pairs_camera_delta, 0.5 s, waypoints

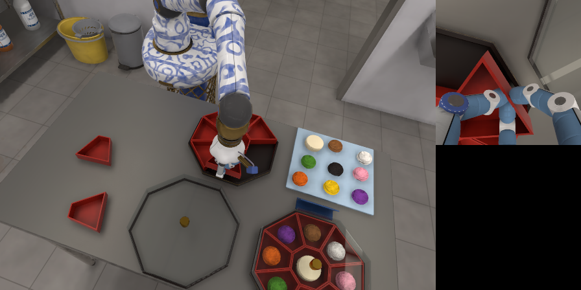R 17 66 786, -8 56 83, -98 12 -17, 0, tips 0 -8 143, 8 5 143, -6 2 142. Base. Camera 757, 7 -56 -83

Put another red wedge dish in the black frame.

position x=-1 y=+5 z=+5 rotation rx=+0.0 ry=+0.7 rz=-1.0 grip=+4 thumb thumb_x=+0 thumb_y=+12 thumb_z=-8 index index_x=-19 index_y=-11 index_z=-14 middle middle_x=+17 middle_y=-8 middle_z=-13 | base forward=+0 left=+0 turn_left=+0.0
